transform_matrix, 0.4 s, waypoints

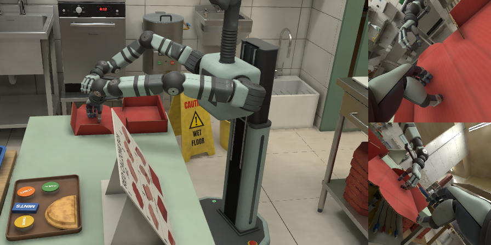R 545 -360 909, 43 52 -74, 46 58 67, 40, tips 13 14 104, 18 66 105, 3 66 105, -10 66 102. L 565 -177 875, 0 0 -100, -7 100 0, 41, tips 12 -12 104, 18 -68 105, 4 -65 105, -11 -66 102. Base. Camera 999 1441 1674, -42 -79 -44, -89 45 5
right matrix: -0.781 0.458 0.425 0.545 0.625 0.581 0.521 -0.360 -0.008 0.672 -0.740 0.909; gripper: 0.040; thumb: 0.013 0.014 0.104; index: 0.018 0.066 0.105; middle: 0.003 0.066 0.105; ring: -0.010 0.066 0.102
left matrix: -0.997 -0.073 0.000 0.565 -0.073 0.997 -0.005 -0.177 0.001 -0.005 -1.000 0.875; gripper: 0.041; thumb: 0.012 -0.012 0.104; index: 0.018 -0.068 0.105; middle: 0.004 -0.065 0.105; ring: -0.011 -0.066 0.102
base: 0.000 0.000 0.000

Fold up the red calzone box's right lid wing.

right matrix: -0.780 0.460 0.424 0.546 0.625 0.581 0.521 -0.359 -0.007 0.672 -0.740 0.891; gripper: 0.039; thumb: 0.013 0.013 0.105; index: 0.018 0.065 0.106; middle: 0.003 0.067 0.105; ring: -0.010 0.067 0.102
left matrix: -0.997 -0.072 -0.011 0.562 -0.072 0.997 0.016 -0.177 0.010 0.016 -1.000 0.858; gripper: 0.027; thumb: 0.010 -0.018 0.103; index: 0.018 -0.062 0.105; middle: 0.004 -0.071 0.107
